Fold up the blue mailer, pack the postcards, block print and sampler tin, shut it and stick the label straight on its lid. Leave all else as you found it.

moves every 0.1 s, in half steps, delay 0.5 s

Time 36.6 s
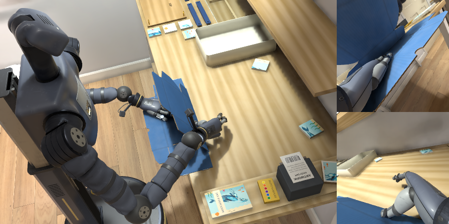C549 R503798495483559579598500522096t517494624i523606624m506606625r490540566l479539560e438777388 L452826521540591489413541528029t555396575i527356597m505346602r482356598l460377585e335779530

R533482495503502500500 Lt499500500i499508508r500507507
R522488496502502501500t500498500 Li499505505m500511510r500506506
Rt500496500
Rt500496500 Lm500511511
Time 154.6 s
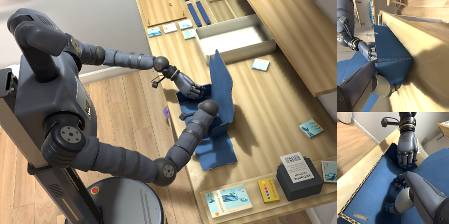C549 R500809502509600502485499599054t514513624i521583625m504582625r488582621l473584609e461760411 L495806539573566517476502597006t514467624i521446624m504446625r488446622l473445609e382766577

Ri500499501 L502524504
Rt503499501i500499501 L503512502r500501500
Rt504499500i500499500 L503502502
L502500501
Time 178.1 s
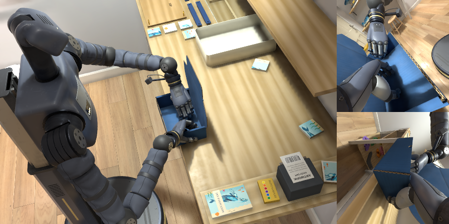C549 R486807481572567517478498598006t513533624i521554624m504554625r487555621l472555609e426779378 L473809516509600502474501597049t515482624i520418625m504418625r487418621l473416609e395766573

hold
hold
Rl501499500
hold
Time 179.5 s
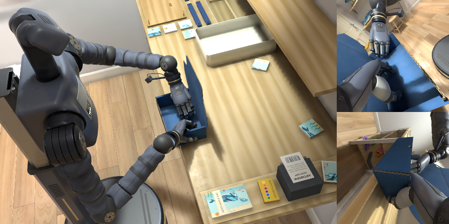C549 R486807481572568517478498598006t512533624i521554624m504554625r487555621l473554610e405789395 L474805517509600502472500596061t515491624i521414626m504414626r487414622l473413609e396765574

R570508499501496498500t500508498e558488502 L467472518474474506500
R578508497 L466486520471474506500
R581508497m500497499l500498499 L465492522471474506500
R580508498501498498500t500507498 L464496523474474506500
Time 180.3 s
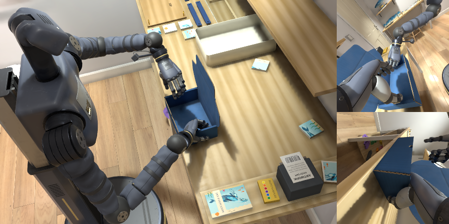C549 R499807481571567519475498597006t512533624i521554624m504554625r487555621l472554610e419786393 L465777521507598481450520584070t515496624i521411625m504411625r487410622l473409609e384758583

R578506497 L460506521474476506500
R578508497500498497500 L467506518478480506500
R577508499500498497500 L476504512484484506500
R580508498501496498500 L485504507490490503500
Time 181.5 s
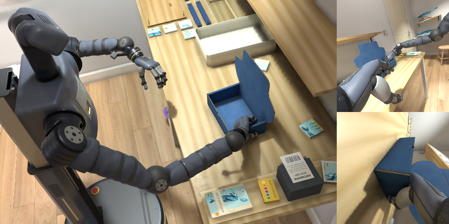C549 R548807481570567524470498595006t512533624i521554625m504554625r487555621l472553609e456765409 L447777530515582445419542541070t515496624i521411625m504411625r487410622l473409609e343755578

hold
hold
hold
R500500500500500500500
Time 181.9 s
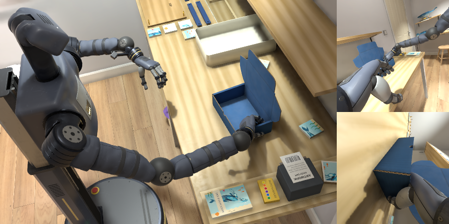C549 R552807481570567524470498595006t512533624i521554625m504554625r487555621l472554609e459762413 L447777530515582445419542541070t515496624i521411625m504411625r487410622l473409609e344755578

hold
hold
hold
Rt500505499m500498499
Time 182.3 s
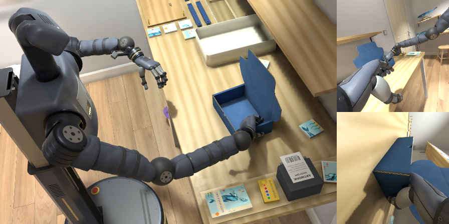C549 R553807481570568523470498595006t512532624i521553625m504554625r487555621l472554609e459761413 L447777530515582445419542541070t515496624i521411625m504411625r487410622l473409609e344755578

R500504500501500498500t500501500i500499500m500499500l500499500
R498506499502498497500t500499500i500501500m500501500r500501500l500501500
Rt500498500i500503500m500503500r500503500l500503500
Rt500497500i500505500m500504500r500504500l500504500
Rt501495499i500508500m500507500r500508500l500507500
Rt502489499i500515500m500514500r500513500l499516500
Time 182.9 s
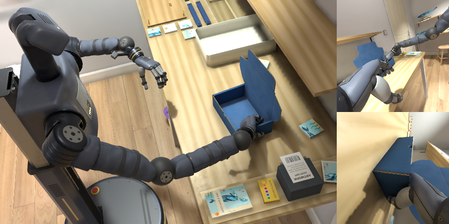C549 R553807481570568523470499595006t512532624i521553625m504554625r487555621l472554609e460761413 L447777530515582445419542541070t515496624i521411625m504411625r487410622l473409609e344755578

Rt502482500i500522500m500522500r500516500l500521500
Rt502477500i500526500m500525500r500520501l500526499
Rt501475500i500526500m500526500r500523501l498526496
Rt501479499i500521500m500526500r500526501l500522493
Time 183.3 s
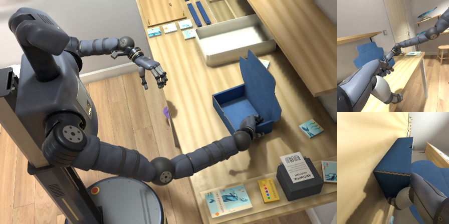C549 R553807481570567524469498595013t512529625i521557625m504557625r487559621l472558609e459761413 L447777530515582445419542541070t515496624i521411625m504411625r487410622l473409609e344755578

Rt501485499i500517499m500519500r500522499l501514494
Rl501508496
Rt500497499r500506499
hold
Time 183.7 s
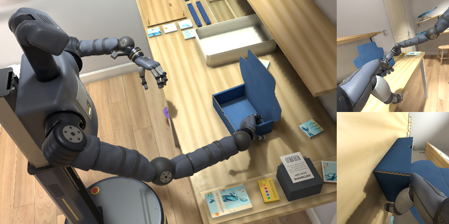C549 R553807481570568524469498595061t514507624i521584625m504583625r487580622l472585609e459761413 L447777530515582445419542541070t515496624i521411625m504411625r487410622l473409609e344755578

hold
hold
hold
hold
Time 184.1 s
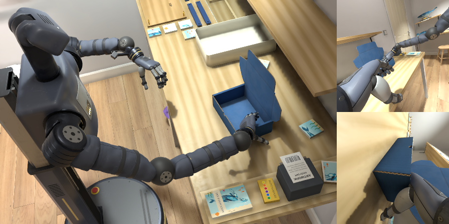C549 R553807481570568524469498595096t515489623i521606624m504606625r487606622l472605602e459761413 L447777530515582445419542541070t515496624i521411625m504411625r487410622l473409609e344755578

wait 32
R500504497
hold
R500502497
R501498498500500500500
R501492498499500504500
R501482498497500508500
R498472499496500512500
R496464499496500516500
R492452497493500520500
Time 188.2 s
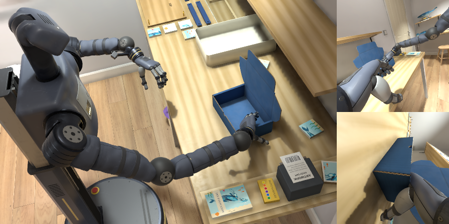C549 R553807481570567524469498595096t515488623i521606624m504606625r487607622l472605602e459761413 L447777530515582445419542541070t515496624i521411625m504411625r487410622l473409609e344755578

R486442495491500526500
R483432493491500530500
R478428489492500529500
R472432477498506520500
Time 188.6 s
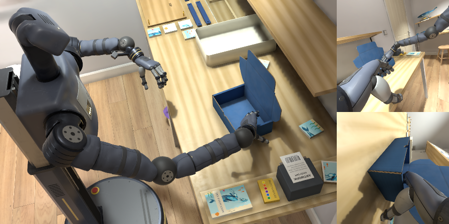C549 R552804480566572522470498595096t515488623i521606624m504606625r487607622l472605602e461759412 L447777530515582445419542541070t515496624i521411625m504411625r487410622l473409609e344755578

R461442462504512515500
R446456444508518516500
R436464434512520518500
R431478428513522519500
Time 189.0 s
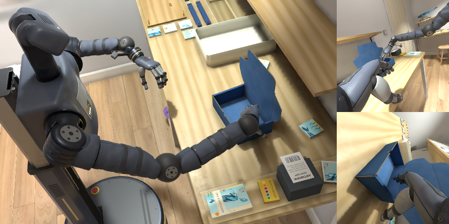C549 R549792479551584517470498595096t515488623i521606624m504606625r487607622l472605602e466752411 L447777530515582445419542541070t515496624i521411625m504411625r487410622l473409609e344755578

R429486427513524519500
R429492427513524519500
R428496426513522519500
R428500426512522518500
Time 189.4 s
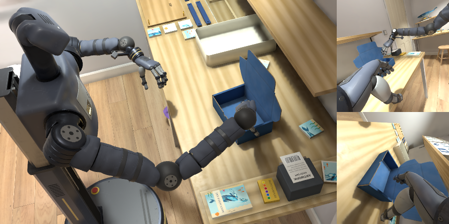C549 R540779471541590515479494597096t515488623i521606624m504606625r487607622l472605602e465754400 L447777530515582445419542541070t515496624i521411625m504411625r487410622l473409609e344755578

R428500426512524518500
R428500426512524521500
R429500427512524521500
R429502427512524518500
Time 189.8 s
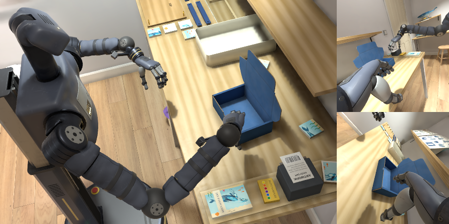C549 R525775456531594518498482598096t515488623i521606624m504606625r487607622l472605602e453763382 L447777530515582445419542541070t515496624i521411625m504411625r487410622l473409609e344755578

R428504426512522518500
R428504426513522519500
R430504425513524519500
R432504427512524518500e396492470
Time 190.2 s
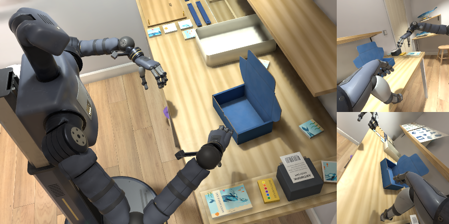C549 R508775439521595522518475595096t515488623i521606624m504606625r487607622l472605602e437767366 L447777530515582445419542541070t515496624i521411625m504411625r487410622l473409609e344755578

R436504434510520517500e403496484
R450504449508516513500
R468502465505510511500
R487502483
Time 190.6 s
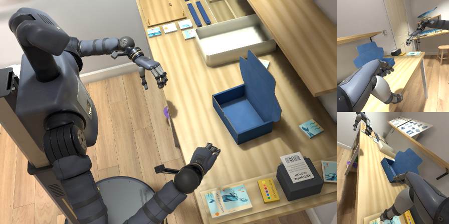C549 R492776423512595528538470587096t515488623i521606624m504606625r487607622l472605602e416766352 L447777530515582445419542541070t515496624i521411625m504411625r487410622l473409609e344755578

hold
R503502500500500500500
hold
hold
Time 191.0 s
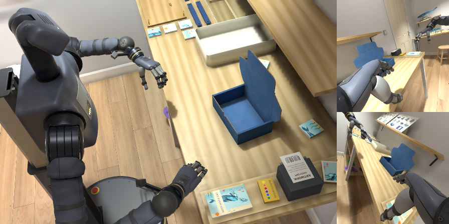C549 R478776410506594534555468577096t515488623i521606624m504606625r487607622l472605602e395764347 L447777530515582445419542541070t515496624i521411625m504411625r487410622l473409609e344755578

hold
R500500500
hold
hold
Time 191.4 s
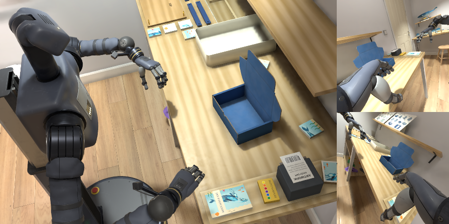C549 R477776408504594535557469576096t515488623i521606624m504606625r487607622l472605602e392764347 L447777530515582445419542541070t515496624i521411625m504411625r487410622l473409609e344755578

Rt500499500i500502500
Rt500493497i500508496m500504497r500501499
Rt500485492i500515492m500513492r500508495l500504497
Rt501481487i500519487m500516489r500513492l499511491
Rt499484488i500518486m500515489r500520486l499514488
Rt498491492i500512490m500512491l498516485
Rt498496496i500506494m500508494r500510492
Rt498499498r500504496
Rt499499499l499504495
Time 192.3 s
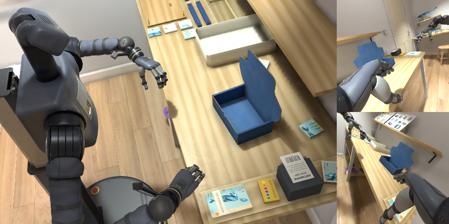C549 R477776408504594535557469576096t515480619i521611622m504611622r487609620l472606601e392764347 L447777530515582445419542541070t515496624i521411625m504411625r487410622l473409609e344755578

Rt502499499 B504500504
B515500516
B530501533
L506504505 B544502548
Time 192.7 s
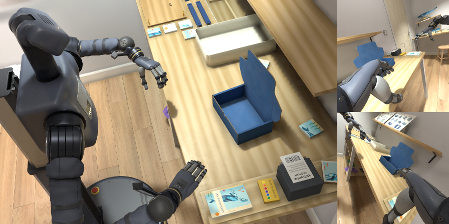C549 R476776408504594535557469576096t514465608i521630608m503629610r487629606l471621588e392764347 L447777530515582445419542541070t515496624i521411625m504411625r487410622l473409609e344755578

R511504506 B552503556
B554503558
B550502554
B541502544
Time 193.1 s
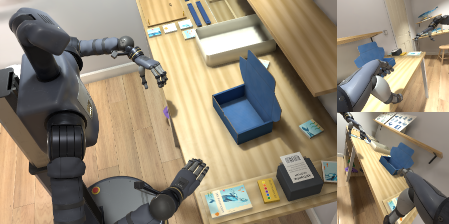C549 R479776410504594535555469577096t514464606i521630607m503630608r487631604l470624585e397764348 L447776531516582445419543540070t515496624i521411625m504411625r487410622l473409609e344755578

B528501531
B513500513
R493498495 L496496495
R492496493 L495496494
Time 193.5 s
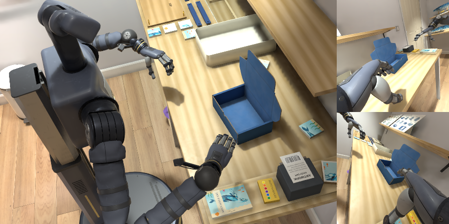C549 R508777435498594535542469585096t515464606i521630607m503630608r487631604l470624584e435764360 L456777550525582449413542526070t515496624i521411625m504411625r487410622l473409609e345755578

hold
hold
hold
hold
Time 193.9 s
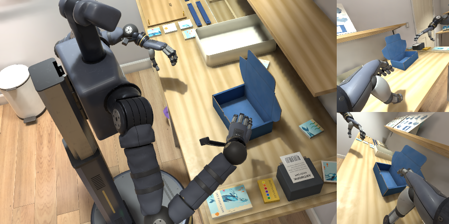C549 R522777452494594534534470589096t515464606i521630607m503630608r487631604l470624584e457764370 L460777561529582451411542517070t515496624i521411625m504411625r487410622l473409609e347755579

hold
hold
hold
E499500
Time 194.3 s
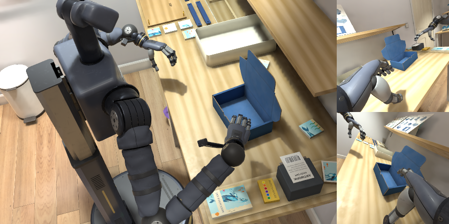C549 R521776451495594535534469589096t515464606i521630607m503630608r487631604l470624584e456764370 L459777560529582451411542517070t515496624i521411625m504411625r487410622l473409609e347755579

E485496
E458489
E423479
E393471
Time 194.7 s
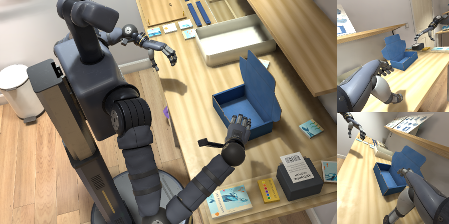C549 R521776451495594535534469589096t515464606i521630607m503630608r487631604l470624584e456764370 L459777560529582451411542517070t515496624i521411625m504411625r487410622l473409609e347755579

E373465
E367464
E377467
E402474
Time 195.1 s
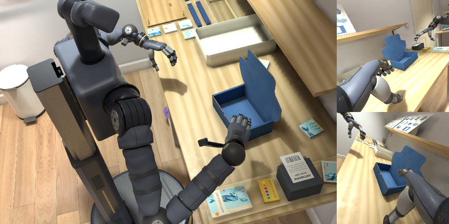C549 R521776451495594535534469589096t515464606i521630607m503630608r487631604l470624584e456764370 L459777560529582451411542517070t515496624i521411625m504411625r487410622l473409609e347755579

E437483
hold
hold
hold
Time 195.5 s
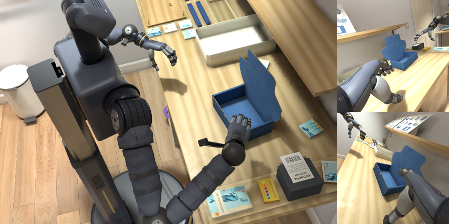C549 R521776451495594535534469589096t515464606i521630607m503630608r487631604l470624584e456764370 L459777560529582451411542517070t515496624i521411625m504411625r487410622l473409609e347755579

hold
hold
hold
R498502488498496496500t500503502i500496503m501497502r500497502l501497504
